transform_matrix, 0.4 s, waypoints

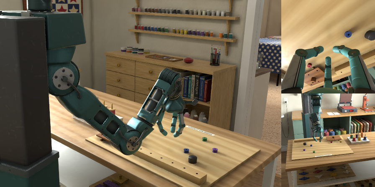R 510 -204 909, 0 0 -100, -100 -9 0, 30, tips 0 -24 152, 20 12 152, -20 12 152. Base. Camera -633 -582 1404, 88 39 -27, 42 -91 2
matrix: 0.095 -0.996 0.001 0.510 -0.996 -0.095 0.003 -0.204 -0.002 -0.001 -1.000 0.909; gripper: 0.030; thumb: 0.000 -0.024 0.152; index: 0.020 0.012 0.152; middle: -0.020 0.012 0.152
base: 0.000 0.000 0.000

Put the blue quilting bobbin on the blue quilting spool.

matrix: -0.066 -0.998 0.000 0.480 -0.998 0.066 -0.002 -0.278 0.002 0.000 -1.000 0.893; thumb: 0.000 -0.023 0.152; middle: -0.021 0.012 0.152
